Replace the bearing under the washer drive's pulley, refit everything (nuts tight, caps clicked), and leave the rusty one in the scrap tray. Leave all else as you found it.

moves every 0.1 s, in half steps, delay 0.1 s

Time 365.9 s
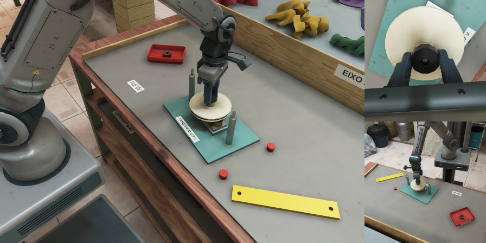C545 R527638415499600499435499424039e470529372

R501498502502608499500
R501498502501608498500
R501498502501608498500e484492523
R501498502501608498500
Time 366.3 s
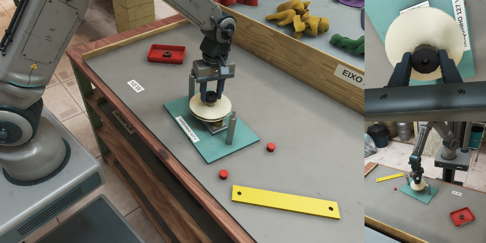C545 R527638415499600499401499484039e467528377

R501498502501608498500
R501498502501600498500
R501498502501564498500
hold
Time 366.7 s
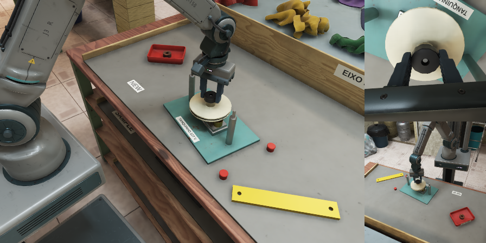C545 R527638415499600500417499555039e464527382

hold
hold
R502498501499500498510
R502498501499500498509
R500498500
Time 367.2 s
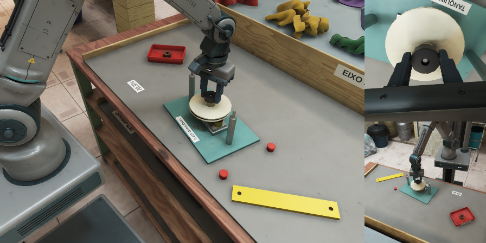C545 R527637415500600500419500559049e464527383

hold
R499500498502476499500
R500502500500432500500e510502476
R499500498500402500500
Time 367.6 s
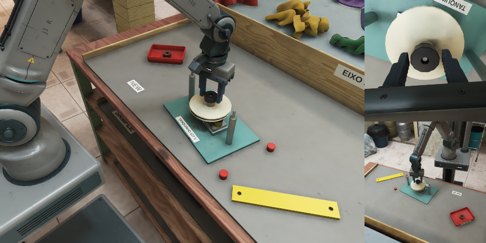C545 R527637415500600500416500554048e464527383

R500500500500392500500
R500500500500392500500
R500500500500392500500e516506468
R500500500500392500500
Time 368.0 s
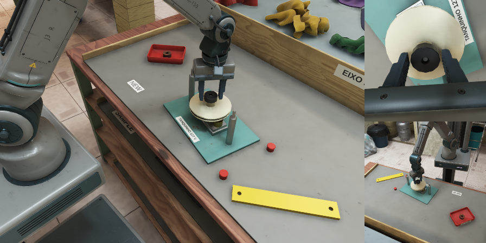C545 R527637415500600500404500471048e468528375

R500500500500392500500
R500500500499392498500
R500500500499392498500e517510466
R500500500500390500500
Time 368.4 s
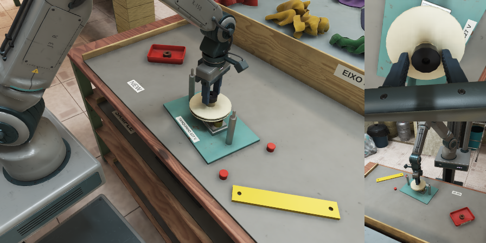C545 R527637415500600500446500416048e470529371

R500500500500392500500
R500500500500392500500
R498500501500392500500e520518467
R500500500500392500500
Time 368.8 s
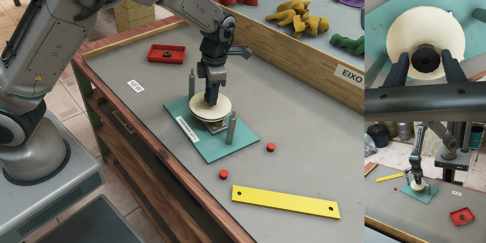C545 R527637415500600500524500403048e474532364

R500500500499392498500
R500500500499392498500e521520467
R498500501498392501500
R501500498500392500500
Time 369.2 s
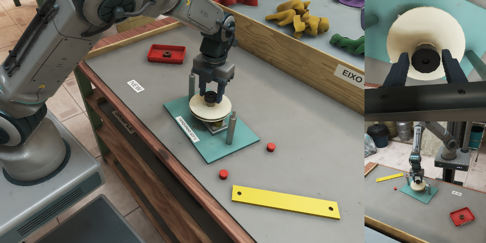C545 R527637415500600500591500459048e479537355

R500500500500390500500e520528467
R498500501499392498500
R500502500499392498500e522532468
R500500500500392500500
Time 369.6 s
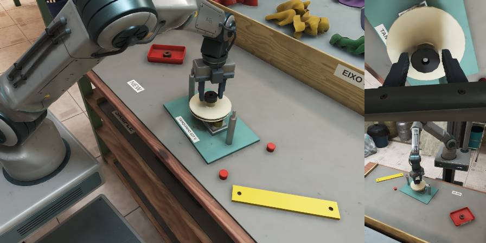C545 R527637415500600500596500528048e482541350

R500500500500392500500
R500500500500392500500e519534473
R500500500499392498500
R500500500500416500500
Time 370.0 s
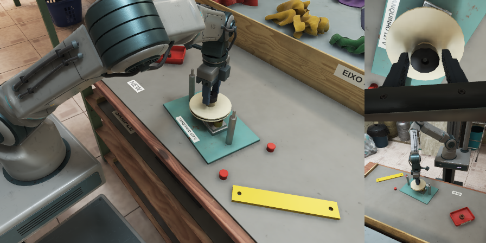C545 R527637415500600500546500589048e487548344

R500500500500458500500
hold
hold
R498500501500500500460
